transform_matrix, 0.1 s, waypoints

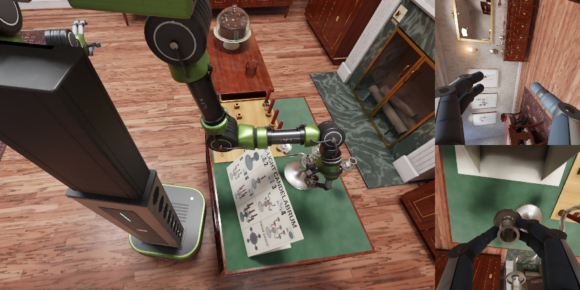R 47 -699 1020, 4 0 -100, 86 50 3, 25, tips 0 -21 145, 12 21 146, -12 20 147. L 501 325 1232, 95 24 -18, -17 -4 -98, 80, tips 0 49 146, 12 -48 147, -12 -48 147. Base. Camera -347 -345 1817, 53 5 -85, 12 -99 2
right matrix: -0.501 0.865 0.041 0.047 0.865 0.501 -0.003 -0.699 -0.024 0.034 -0.999 1.020; gripper: 0.025; thumb: 0.000 -0.021 0.145; index: 0.012 0.021 0.146; middle: -0.012 0.020 0.147
left matrix: 0.245 -0.174 0.954 0.501 -0.969 -0.039 0.242 0.325 -0.005 -0.984 -0.178 1.232; gripper: 0.080; thumb: 0.000 0.049 0.146; index: 0.012 -0.048 0.147; middle: -0.012 -0.048 0.147
base: 0.000 0.000 0.000

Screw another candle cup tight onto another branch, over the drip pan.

right matrix: -0.903 0.429 0.038 0.047 0.428 0.903 -0.014 -0.699 -0.040 0.004 -0.999 1.021; gripper: 0.024; thumb: 0.000 -0.020 0.145; middle: -0.012 0.020 0.146
left matrix: 0.247 -0.185 0.951 0.502 -0.969 -0.035 0.245 0.326 -0.012 -0.982 -0.188 1.232; index: 0.012 -0.048 0.146; middle: -0.012 -0.048 0.146
